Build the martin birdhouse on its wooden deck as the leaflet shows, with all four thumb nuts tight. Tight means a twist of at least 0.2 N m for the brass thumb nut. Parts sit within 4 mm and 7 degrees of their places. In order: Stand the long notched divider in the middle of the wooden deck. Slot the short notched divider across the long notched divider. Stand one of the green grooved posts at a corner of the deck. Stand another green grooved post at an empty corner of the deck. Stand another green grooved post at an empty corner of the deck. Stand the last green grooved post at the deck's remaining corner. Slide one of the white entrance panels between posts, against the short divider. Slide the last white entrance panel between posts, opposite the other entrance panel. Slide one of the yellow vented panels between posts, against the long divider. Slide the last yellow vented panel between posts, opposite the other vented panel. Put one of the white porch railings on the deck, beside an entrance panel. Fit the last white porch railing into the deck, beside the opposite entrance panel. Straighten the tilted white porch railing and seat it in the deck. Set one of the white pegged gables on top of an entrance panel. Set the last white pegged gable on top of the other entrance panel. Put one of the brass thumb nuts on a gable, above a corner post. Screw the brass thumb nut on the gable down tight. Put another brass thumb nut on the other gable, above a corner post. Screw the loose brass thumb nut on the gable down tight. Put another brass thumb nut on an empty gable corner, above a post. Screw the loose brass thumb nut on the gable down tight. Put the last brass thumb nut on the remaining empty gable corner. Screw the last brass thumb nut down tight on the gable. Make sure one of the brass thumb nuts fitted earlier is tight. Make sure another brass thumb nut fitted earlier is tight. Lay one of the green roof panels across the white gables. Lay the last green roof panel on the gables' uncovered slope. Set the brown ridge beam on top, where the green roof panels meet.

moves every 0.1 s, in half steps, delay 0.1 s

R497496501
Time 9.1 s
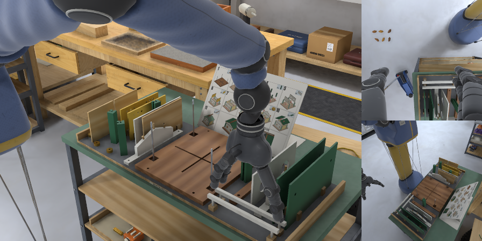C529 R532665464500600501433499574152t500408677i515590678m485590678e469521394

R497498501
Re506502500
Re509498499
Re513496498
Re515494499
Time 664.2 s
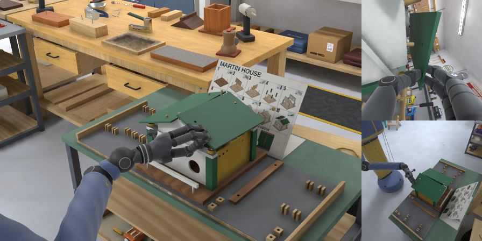C529 R509679557593497538510407466000t500489676i515510678m485511678e429676415

R490512503
R492510504
R492508504
R495506502
R495508502
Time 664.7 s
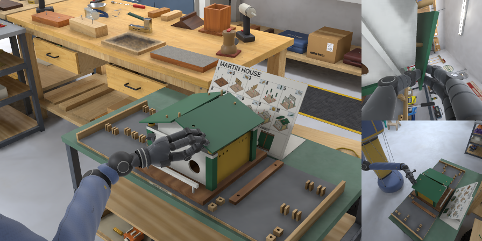C529 R508683557593496537510407466000t500489676i515510678m485511678e427676416

R493508502
R493506502
R495502502
hold
hold
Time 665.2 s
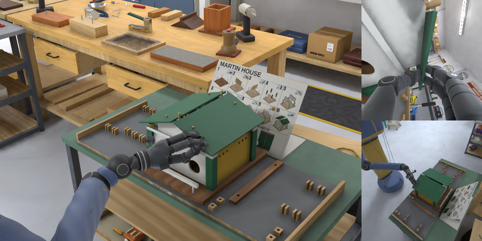C529 R507686558593496537510407466000t500488676i515510678m485510678e426677417

Rt500519491i500480490m500477487
Rt500507497i500493497m500492496
Rt500499500i500501500m500501500
R498498499500500500500t500498500i500502500m500502500
Rt500497500i500503500m500503500
Rt500497500i500503500
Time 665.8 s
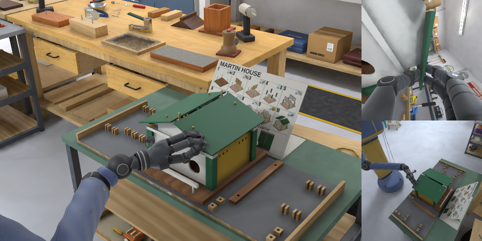C529 R507686558593497538510407466005t500486676i515513679m485514678e426677417

hold
Rt500499500
Rt500497500i500504500m500503500
R496496501t500497500i500504499m500504500
Rt500497500
hold
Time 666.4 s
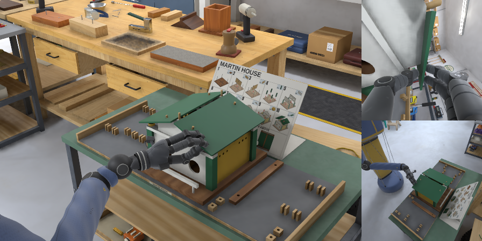C529 R507686558593497537510407466014t500481676i515518678m485518678e426677417

R496496499t500499500
R489496496
R479498493
R466498488
R457496485
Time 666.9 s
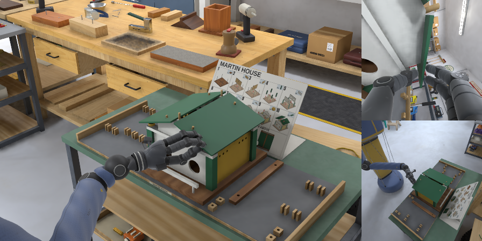C529 R503686556593497538511407466016t500480676i515519678m485519678e425678415

R457484485e483514483
R466464488e478516486
R483434494e489508494
R492410499500500500500e491504501
R497394501e487504508
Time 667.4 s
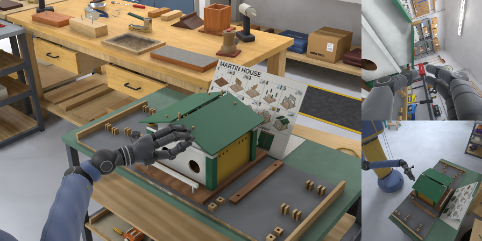C529 R496670554592498538512407466016t500480676i515519678m485519678e421681412

R497392501e498498512
R497396501e515488518
R497408501
R497432501e494498517
R496458501e472510513
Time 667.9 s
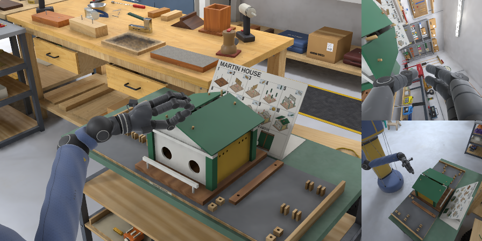C529 R497648554592498538512407466016t500480676i515519678m485519678e421680416

R496478499e478510507
hold
hold
hold
hold
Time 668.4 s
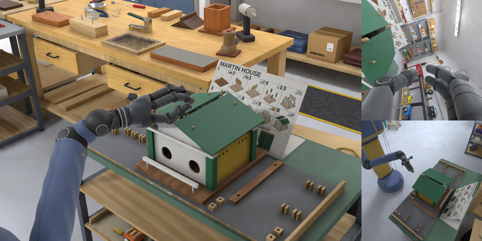C529 R497646553593497538511407466016t500480676i515519678m485519678e418682417

hold
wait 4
B502500500
B509501500
B520502500
B529502500
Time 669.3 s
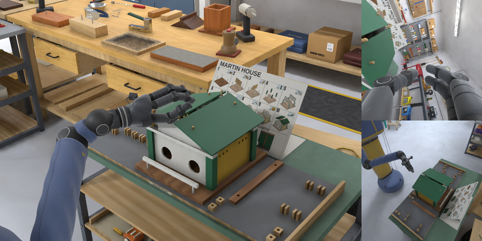C529 R499645556592497538511407466016t500480676i515519678m485519678e421682420

B536503500
B542504500
B544504500
B544504500
B541503500
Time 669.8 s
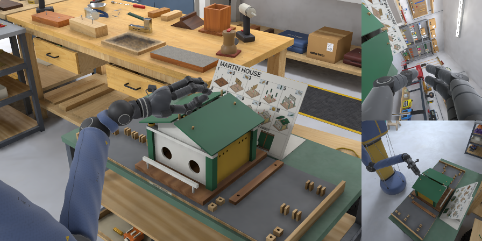C529 R513646572593497538511407466016t500480676i515519678m485519678e436682436

B536503500
B528503500
B519502500
hold
hold
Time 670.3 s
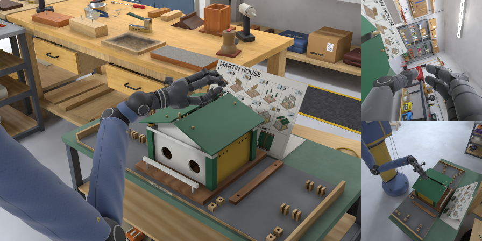C529 R524646583593497538511407466016t500480676i515519678m485519678e444682446

hold
hold
hold
hold
hold
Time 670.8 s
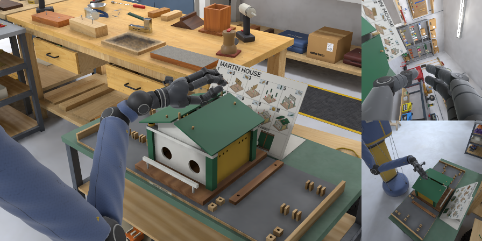C529 R523646583593497538511407466016t500480676i515519678m485519678e444682446

hold
hold
hold
R497484501
R497472501
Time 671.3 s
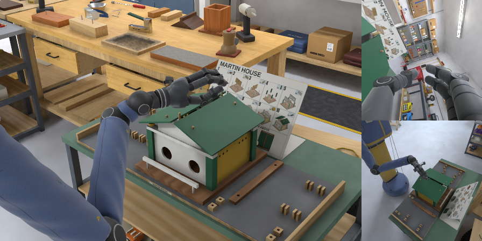C529 R523645583593497538511407466016t500480676i515519678m485519678e445682446

R497466501
R496468501
R496480499
R496492499
hold
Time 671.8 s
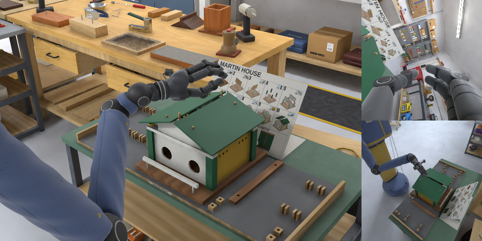C529 R523639583592497538511407466016t500480676i515519678m485519678e445681448

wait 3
R495498502
hold
hold
R497496501
hold
Rt500499500
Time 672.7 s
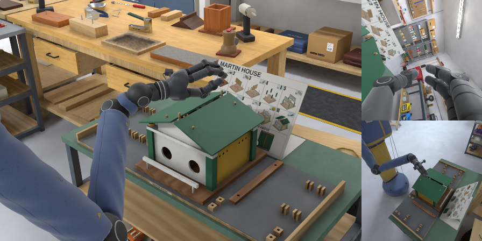C529 R523639583593497538511407466016t500480676i515519678m485519678e445681448

Rt500489504i500510503m500510503
Rt500469507i500532506m500532506
Rt500448505i500557504m500551504
Rt500443498i500560498m500561497
Rt500459494i500543494
Rt500477494i500522494m500525494
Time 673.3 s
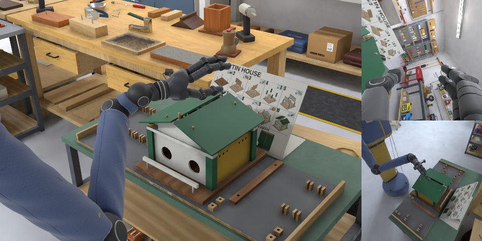C529 R523639583593497538511407466129t500424682i515577683m485575683e445681448

Rt500488496
Rt500493498
Rt500497499
R496494499
R496484499t500501500
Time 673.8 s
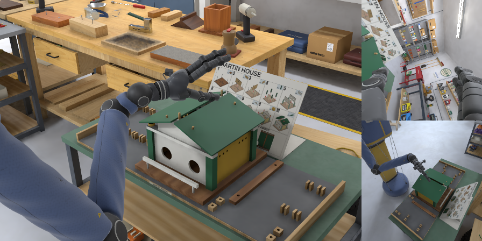C529 R523639583593497538511407466152t500407676i515590678m485590678e445681448

R497474501t500502500e513492507
R500470500498498499500t500505502i500497501m500497501
R501474498494494500500t500503500i500497500m500497500
R503484497492492499500t500506503i500495502m500495502
R506494496490490499500t500515504i500489503m500489503
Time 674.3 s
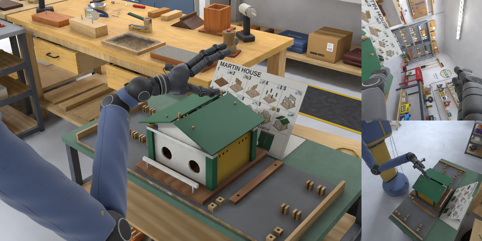C529 R524633583591498541512406469152t500411677i515587679m485587679e449679447

R506500494489488500500t500502500i500499500m500499500
R506502494487486500500t500506501i500495501m500495501
R506504494487486500500t500493496i500504497m500504497
R508506494487486500500t500498497i500500498m500500498
R508506494485484499500t500499497i500500498m500500498
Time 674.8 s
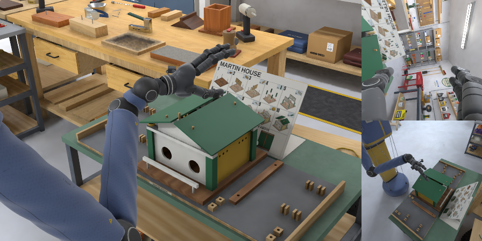C529 R526635582586503550514403481142t500417678i515582680m485582679e457678436

R511510493484480498500t500504499i500497499m500497499
R513510492481480500500t500505500i500496500m500496500
R514510490481480500500t500505500i500496500m500495500e556470426
R512510491479478499500i500495500m500495500e555468424
R512512491479476499500m500496500e550468426
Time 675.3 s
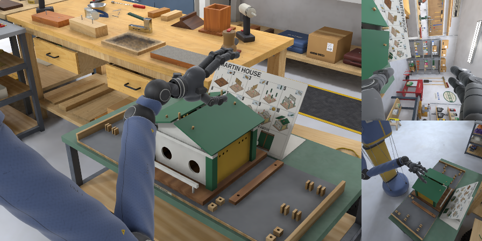C529 R531639580577512563515401500133t500422677i515578678m485578678e469672419

R513512492479476499500t500501500i500496500m500496500
R515510493478476501500t500502500i500496500m500496500
R513512492478474501500t500503500i500496500m500495500
R516512491477474500500t500504500i500496500m500495500
R516512491477474500500i500495500m500495500
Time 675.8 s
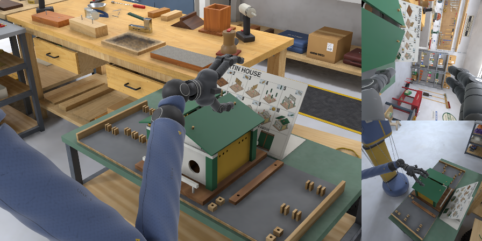C529 R535643578563525574511403523123t500425677i515572678m485571678e479664405

R516512491477474500500t500507500i500495500m500495500
R516514491476474502500t500503500i500495500m500495500
R518514492476474502500t500506500i500495500m500495500
R518514492476476502500t500502500i500495500m500496500
R515514493476476502500t500506500i500495500m500495500
